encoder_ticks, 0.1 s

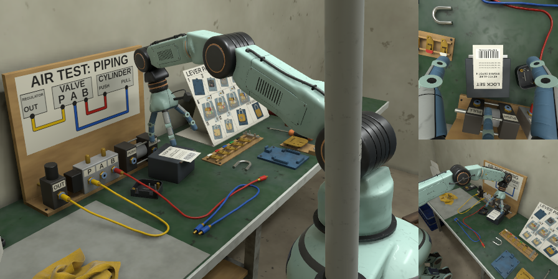R joints 12 59 42 -5 88 -83, 584 -161 135, -29 -6 -95, 29 94 -15, 142, tips 0 -82 147, 70 41 147, -71 40 147. Torso joints 280. Base. Camera -247 815 676, 53 -75 -40, -81 -58 2
2188,2714,2524,1988,3052,1101,142,0,-82,147,70,41,147,-71,40,147,280,0,0,2048

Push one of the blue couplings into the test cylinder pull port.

2187,2731,2538,1988,3022,1105,142,0,-82,147,71,41,147,-71,41,147,280,0,0,2048
